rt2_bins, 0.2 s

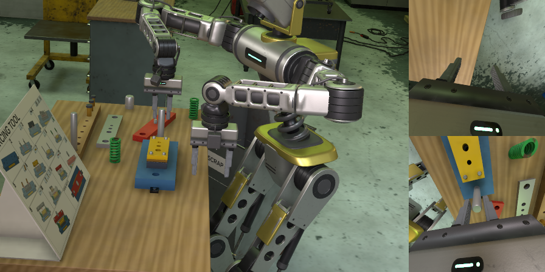R 337 -133 130, 0 0 -100, 90 -43 0, 29. L 380 280 142, 0 0 -100, -90 44 0, 68. Base. Camera 1075 1547 833, -43 -82 -38, -90 44 7

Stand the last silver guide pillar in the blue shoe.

0 129 128 151 128 128 128 189 128 128 128 128 128 128 97 128 128 128
